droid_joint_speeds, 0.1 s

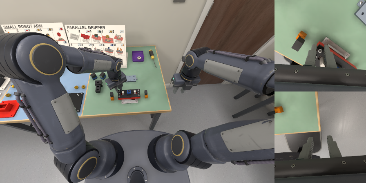R joints 14 1 18 119 -23 63 15, 337 -248 172, 0 0 -100, 0 -100 0, 32. L joints -32 36 -15 106 -14 47 61, 430 86 78, 0 0 -100, 53 -85 0, 16. Torso joints 431. Base. Head -4 58. Camera 41 -6 670, 53 -4 -85, -7 -100 0

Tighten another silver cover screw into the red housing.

[0.00, 0.00, 0.00, 0.00, 0.00, 0.00, 0.00, 0.71, -0.33, 0.08, -0.46, 0.02, 0.37, -0.05, 1.47, 0.85, 0.000, 0.000, 0.000, 0.00, 0.00, 0.00]
